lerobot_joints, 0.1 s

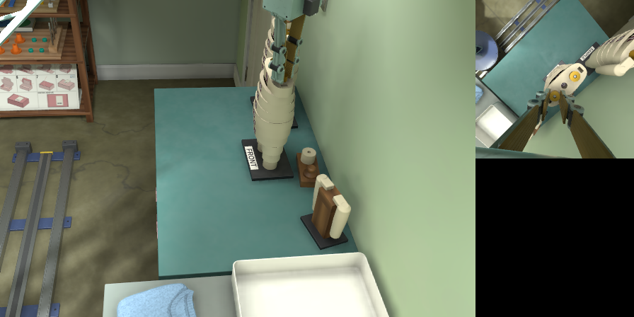R joints 10 49 60 0 71 -100, 993 -167 328, 0 0 -100, 100 0 0, 25. Torso joints 152. Base. Camera 86 -809 1010, 57 48 -66, 68 -73 7
{"j1.pos": 9.8, "j2.pos": 48.6, "j3.pos": 60.1, "j4.pos": 0.0, "j5.pos": 71.2, "j6.pos": -99.9, "grip.pos": 14, "t1.pos": 152.0, "forward.pos": 0.0, "left.pos": 0.0, "turn_left.pos": 0.0}

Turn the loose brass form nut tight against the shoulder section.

{"j1.pos": 9.8, "j2.pos": 48.6, "j3.pos": 60.1, "j4.pos": 0.0, "j5.pos": 71.2, "j6.pos": -78.9, "grip.pos": 8, "t1.pos": 152.0, "forward.pos": 0.1, "left.pos": -0.1, "turn_left.pos": 0.0}
